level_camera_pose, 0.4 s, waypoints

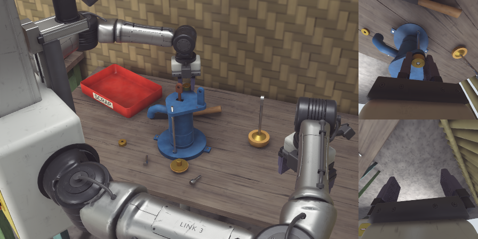R 243 725 701, 0 100 0, 61 0 -80, 94. L -10 865 1295, 0 100 0, 100 0 1, 29. Base. Camera 1083, -3 62 79, 100 4 0
R561681425500600500561500420094 L498716574500600500600500501029 B500500500

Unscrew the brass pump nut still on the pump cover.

L498716574500600500557500582019
